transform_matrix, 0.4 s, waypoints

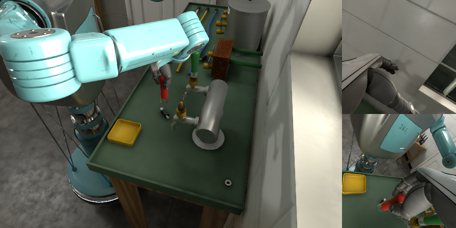R 401 -214 261, 0 -1 -100, -53 85 -1, 19, tips 14 30 124, 23 60 125, 6 67 125. L 486 -4 551, 36 -86 -35, -92 -38 -1, 96, tips 15 12 123, 21 -106 124, 4 -106 125. Base. Camera 453 -746 704, -4 68 -74, 100 4 -2
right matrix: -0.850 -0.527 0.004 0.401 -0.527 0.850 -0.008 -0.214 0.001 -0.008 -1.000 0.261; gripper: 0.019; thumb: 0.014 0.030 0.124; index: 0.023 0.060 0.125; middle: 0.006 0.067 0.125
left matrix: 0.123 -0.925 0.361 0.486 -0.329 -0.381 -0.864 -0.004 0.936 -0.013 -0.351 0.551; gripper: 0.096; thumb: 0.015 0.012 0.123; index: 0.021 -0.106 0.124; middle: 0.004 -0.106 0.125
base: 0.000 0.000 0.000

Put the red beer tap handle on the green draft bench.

right matrix: -0.991 0.136 -0.001 0.388 0.136 0.991 -0.004 -0.205 0.000 -0.004 -1.000 0.180; gripper: 0.004; thumb: 0.015 0.045 0.120; index: 0.023 0.056 0.124; middle: 0.006 0.057 0.121
left matrix: 0.123 -0.924 0.361 0.486 -0.329 -0.381 -0.864 -0.003 0.936 -0.013 -0.351 0.551
